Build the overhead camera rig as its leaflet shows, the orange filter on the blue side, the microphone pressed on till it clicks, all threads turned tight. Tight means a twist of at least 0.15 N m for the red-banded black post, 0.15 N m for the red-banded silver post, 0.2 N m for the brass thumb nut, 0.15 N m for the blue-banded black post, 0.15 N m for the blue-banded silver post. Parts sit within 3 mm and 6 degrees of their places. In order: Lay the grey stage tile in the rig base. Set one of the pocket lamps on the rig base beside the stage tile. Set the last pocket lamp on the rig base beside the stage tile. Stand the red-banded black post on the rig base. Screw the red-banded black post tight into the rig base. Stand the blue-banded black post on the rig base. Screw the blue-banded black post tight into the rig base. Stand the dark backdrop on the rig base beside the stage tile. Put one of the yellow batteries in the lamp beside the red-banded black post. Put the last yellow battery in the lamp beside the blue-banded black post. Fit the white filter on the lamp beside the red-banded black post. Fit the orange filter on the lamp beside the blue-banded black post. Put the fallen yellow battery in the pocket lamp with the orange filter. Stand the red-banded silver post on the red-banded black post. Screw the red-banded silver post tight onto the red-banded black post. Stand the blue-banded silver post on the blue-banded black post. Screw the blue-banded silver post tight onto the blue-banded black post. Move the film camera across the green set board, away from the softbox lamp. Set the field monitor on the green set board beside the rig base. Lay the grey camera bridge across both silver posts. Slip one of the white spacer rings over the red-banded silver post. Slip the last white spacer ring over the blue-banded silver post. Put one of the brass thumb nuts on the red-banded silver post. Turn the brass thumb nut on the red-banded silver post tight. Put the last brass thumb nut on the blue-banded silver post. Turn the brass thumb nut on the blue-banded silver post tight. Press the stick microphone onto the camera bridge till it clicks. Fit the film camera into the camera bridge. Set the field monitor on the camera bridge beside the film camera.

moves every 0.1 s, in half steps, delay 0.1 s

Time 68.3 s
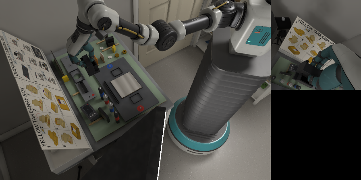C558 R448654372515598508413517454015t516530624i524560626m507561625r490543556l478542551e523648400

R496534502498526509500
R492542504497532510500
R492548504499536512500
R494552505498538513500
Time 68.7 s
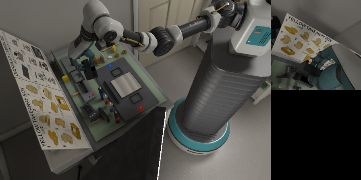C558 R446662371510599504405511471015t516530624i524560626m507561625r490543556l478542551e521658402

R500560507496538512500
R507566508496538512500
R514576511496540509500
R522584511497540508500
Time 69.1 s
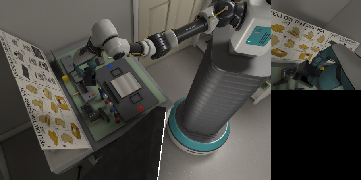C558 R446675372502600501400502497015t516530624i524560626m507561625r490543556l478542551e520673410

R530592517496538505500
R539598519498536503500
R545600526497534500500t503530488
R547598530498532499500
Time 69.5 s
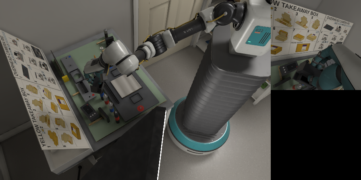C558 R451695375498600499403499522015t516530624i524560626m507561625r490543556l478542551e520686424

R547596535500532497500
R548594536499530494500
R550594537499530494500
R551590538499528494500
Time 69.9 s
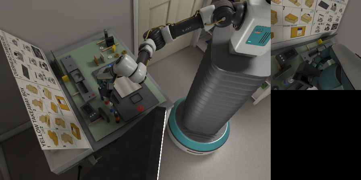C558 R460715382500600498409501542015t516530624i524560626m507561625r490543556l478542551e520691439

R555590541499528494500
R556586542498528493500
R558586543498528493500
R558584543495528494500
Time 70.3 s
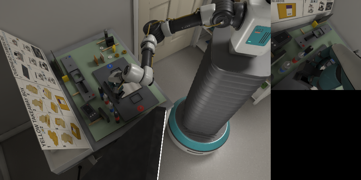C558 R471734390503600497419504559015t516530624i524560626m507561625r490543556l478542551e520690451

R562582544495530494500
R564578545493530492500
R567576544493530490500
R563570542492528491500
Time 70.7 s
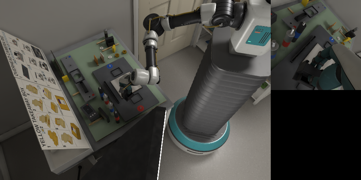C558 R483751398506599491433511574015t516530624i524560626m507561625r490543556l478542551e520687460

R555558533493524492500
R543544527496520495500
R525522513498512496500
R511506506
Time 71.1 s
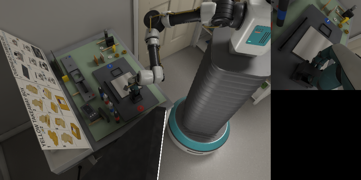C558 R493763405509599486446516583015t516530624i524560626m507561625r490543556l478542551e521686465

hold
hold
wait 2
R501496498
R498496496
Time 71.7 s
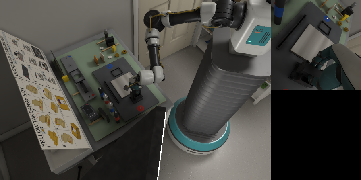C558 R494763405509599486447517583015t516530624i524560626m507561625r490543556l478542551e521685466

R499498494
hold
hold
hold
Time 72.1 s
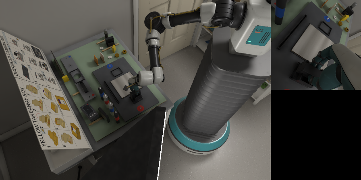C558 R493763405510599486447517583015t516530624i524560626m507561625r490543556l478542551e522688466

R502500501502500504500
R503506500504502505500
R504510501505502506500
R506510499502502507500
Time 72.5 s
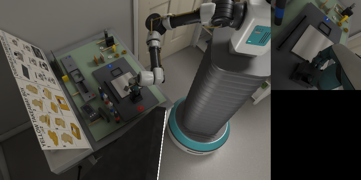C558 R493764405508599487447515584015t516530624i524560626m507561625r490543556l478542551e524693466

R503506500502502504500
hold
hold
hold
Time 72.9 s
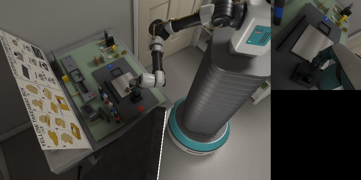C558 R494766405505599489448512584015t516530624i524560626m507561625r490543556l478542551e529700465

hold
R500494500499500494500
R499494502497500490500
R497492500497500488500
R497494500497500488500
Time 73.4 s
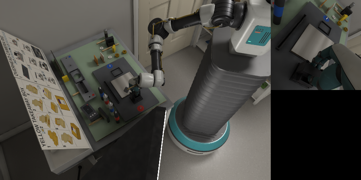C558 R493766405508599488448515584015t516530624i524560626m507561625r490543556l478542551e526697465

R497494500497500488500
R500496500497500490500
R501498498
R503502500
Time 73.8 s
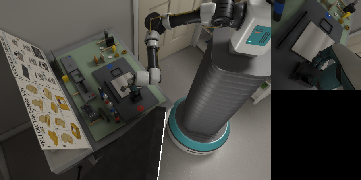C558 R493765405516598485450521584015t516530624i524560626m507561625r490543556l478542551e522688465

R503506500
R500504500500500500500
R497502500
R496498499
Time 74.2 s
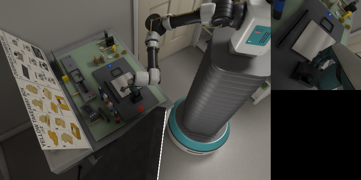C558 R493767405517597485450521584015t516530624i524560626m507561625r490543556l478542551e523691465

R496496499
R498496499500500503500
R503498500502500507500
R508500499503500510500
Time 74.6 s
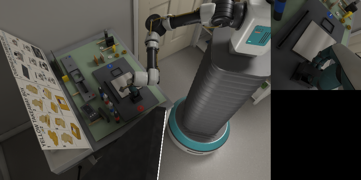C558 R492767406516598485450521584015t516530624i524560626m507561625r490543556l478542551e523691465

R510502497503500512500
R510500497503500512500
R510500497503500512500
R508502496504500511500
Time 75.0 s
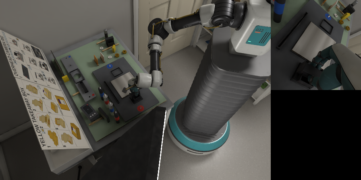C558 R493768405509599487449516584015t516530624i524560626m507561625r490543556l478542551e528699465

R507504498
R507504498
R503500500500500503500
hold
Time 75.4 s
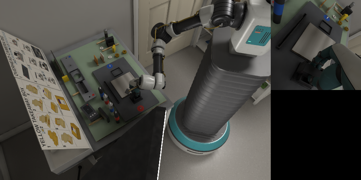C558 R494769405505599489448512585015t516530624i524560626m507561625r490543556l478542551e532705464

Ri497485495m498486494
hold
Rt502523492i498488496m499489496
Rt501508498i500496498m501496498
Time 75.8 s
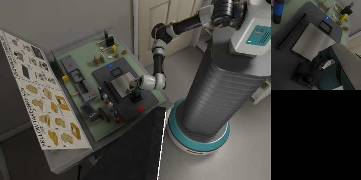C558 R494769405504599489448511585015t516530624i524561626m505561625r490543556l478542551e533706464

Rt500499500i500501499m501501499
Rt500497500i500503500m501503500
Rt500495500i500505500m501504500
Rt500494500i499508500m501507500r500498504l500499501
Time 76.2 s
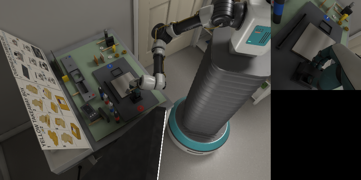C558 R494769405504599489448511585020t515528624i525563626m506563625r490543556l478542551e533706464

Rt500497500i499506500m500505500l501498505
Rr500498507l500499504
Rt500501500r500500504l500499502
Rr500500503l500500502
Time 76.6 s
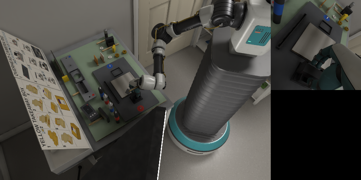C558 R494769405504599489448511585031t515523624i524570626m507569626r490541561l479540555e532706464

Ri500499500r500500502
Rr500499503
Rr500500502l500500502
hold
R501484498t500496500i500505500m500505500r500500501
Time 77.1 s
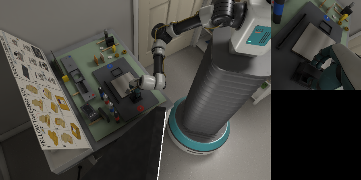C558 R494769405504599489448511585030t515524624i524569626m506569626r490540565l478540557e533706464

R501462498l501500501
R485448504502498501500
R458452509506496502500
R438466514508494503500l500499501
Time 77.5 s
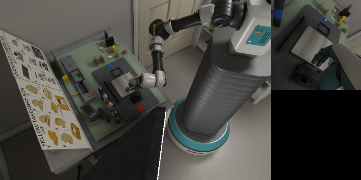C558 R493764405503599489447511584038t515521624i524574626m506574626r490540566l479540559e527697465

R435482514508494503500
R452492511506494502500
R479498505
hold
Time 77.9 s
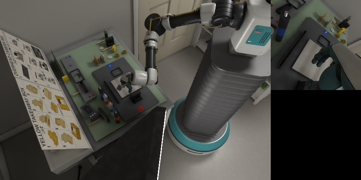C558 R481760408502600494444506583039t515520624i524574626m506574626r490540566l479539560e522690464

R503496500
hold
hold
hold
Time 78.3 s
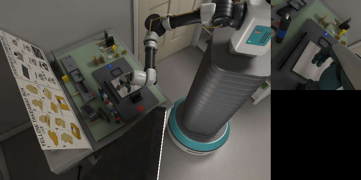C558 R480760408502600495444506582039t515520624i524574626m506574626r490540566l479539560e522690463

B498498499
B494495496
B489492493
B484489489
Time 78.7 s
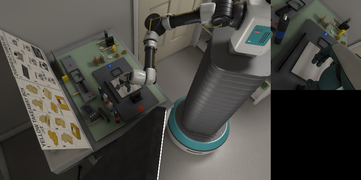C558 R479760410502600495444505583039t515520624i524574626m506574626r490540566l479539560e522690465

B480485487
B476482484
B473479482
B469477480
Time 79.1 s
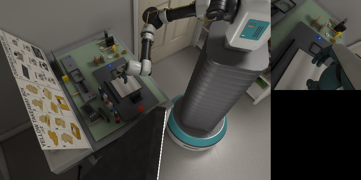C558 R474760427502600495448506585039t515520624i524574626m506574626r490540566l479539560e519690478

B467475478
B465475477
B464474476
B463473476
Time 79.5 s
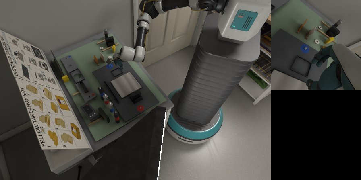C558 R467760453502600494453506588039t515520624i524574626m506574626r490540566l479539560e516690500

B463472475
B464473476
B465475477
B467476479
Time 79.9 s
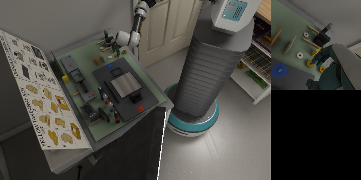C558 R461760482501600494459506591039t515520624i524574626m506574626r490540566l479539560e513690526

B470477480
B473479482
B476482484
B480485487
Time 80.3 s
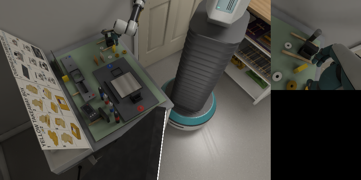C558 R458760506501600494464506593039t515520624i524574626m506574626r490540566l479539560e512690548

B484488489
B489492492
B493495495
hold
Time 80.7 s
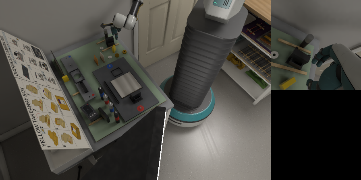C558 R457760518501600494467506594039t515520624i524574626m506574626r490540566l479539560e513690560

hold
hold
hold
hold
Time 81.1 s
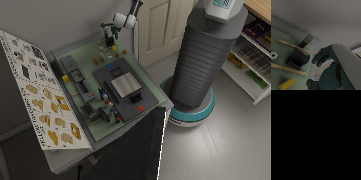C558 R457760518501600494467506594039t515520624i524574626m506574626r490540566l479539560e513690561

R488500509502498501500
R474502515504496501500
R459506522504496501500
R452506524506496502500
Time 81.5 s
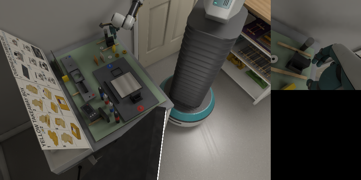C558 R454760521501600496466504594039t515520624i524574626m506574626r490540566l479539560e513692560

R455506524506494502500
R464504518
R480502510504498501500
R495498504
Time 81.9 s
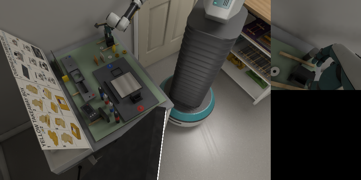C558 R445762525500600499463501593039t515520624i524574626m506574626r490540566l479539560e514697556

hold
hold
hold
R501518498499498502500
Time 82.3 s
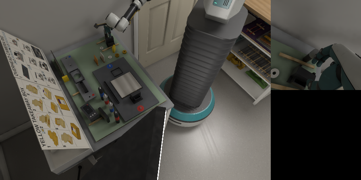C558 R445762526500600500463500593039t515520624i524574626m506574626r490540566l479539560e515699555

R500538497
R502550497
R502544497
R504526498
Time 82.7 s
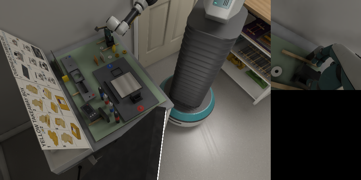C558 R444770525500600499462500592039t515520624i524574626m506574626r490540566l479539560e518705552

R504508498
hold
Rt500505500i500494500m500494500
hold
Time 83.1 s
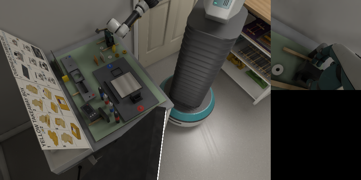C558 R445773525500600500462500592038t515520624i524574626m506574626r490540566l479539560e519708549

Ri500494500m500494500
Rt500504500i500494500m500494500
Ri500494500m500494500
Rt500504500i500494499m500494499
